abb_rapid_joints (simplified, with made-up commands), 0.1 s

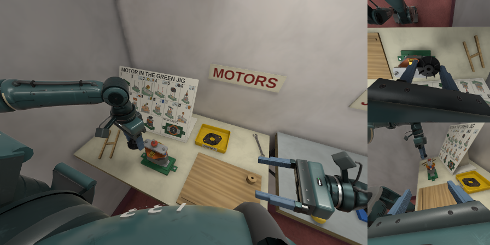R joints 52 69 -75 124 -40 35 -81, 340 -85 199, 1 95 -31, 100 -1 0, 92. L joints 99 82 -109 130 85 -82 34, 322 324 150, -1 0 -100, 25 97 0, 55. Torso joints 443. Base. Head 24 44. Camera 104 34 555, 66 29 -69, 41 -91 0
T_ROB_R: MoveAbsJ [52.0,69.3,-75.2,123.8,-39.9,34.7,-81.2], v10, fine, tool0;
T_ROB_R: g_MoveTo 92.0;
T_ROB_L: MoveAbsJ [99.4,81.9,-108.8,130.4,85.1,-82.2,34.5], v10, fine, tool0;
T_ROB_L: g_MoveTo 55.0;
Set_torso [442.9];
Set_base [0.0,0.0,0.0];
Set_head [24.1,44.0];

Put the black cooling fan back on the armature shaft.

T_ROB_R: MoveAbsJ [52.0,69.3,-75.1,123.9,-39.9,34.7,-81.1], v10, fine, tool0;
T_ROB_L: MoveAbsJ [103.2,73.8,-106.6,128.5,90.9,-85.0,46.2], v400, fine, tool0;
T_ROB_L: g_MoveTo 45.6;
Set_head [24.1,43.9];
